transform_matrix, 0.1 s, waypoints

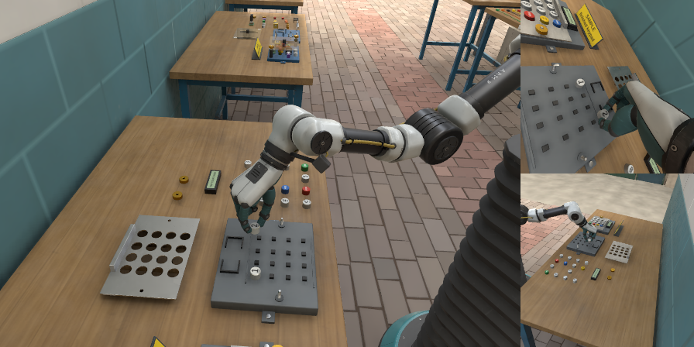R 664 -272 72, 0 0 -100, 98 17 0, 8, tips 15 30 124, 16 61 125, 7 45 62, -10 43 56, -22 42 51. Base. Camera 914 244 608, -37 -73 -58, -90 44 2
matrix: -0.174 0.985 0.002 0.664 0.985 0.174 0.001 -0.272 0.000 0.002 -1.000 0.072; gripper: 0.008; thumb: 0.015 0.030 0.124; index: 0.016 0.061 0.125; middle: 0.007 0.045 0.062; ring: -0.010 0.043 0.056; little: -0.022 0.042 0.051
base: 0.000 0.000 0.000

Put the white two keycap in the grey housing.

matrix: -0.175 0.985 0.004 0.673 0.985 0.175 0.000 -0.247 0.000 0.004 -1.000 0.070; gripper: 0.000; thumb: 0.016 0.041 0.121; index: 0.017 0.052 0.122; ring: -0.010 0.044 0.055; little: -0.021 0.042 0.051
